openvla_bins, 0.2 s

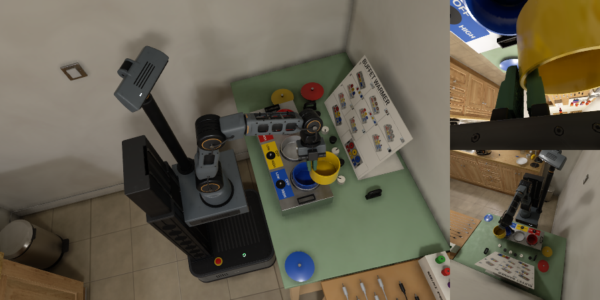R 319 56 1266, 17 81 56, 98 -12 -12, 8. Base. Camera 2240, -17 -49 -86

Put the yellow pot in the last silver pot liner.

104 96 151 128 128 128 0 128 128 128
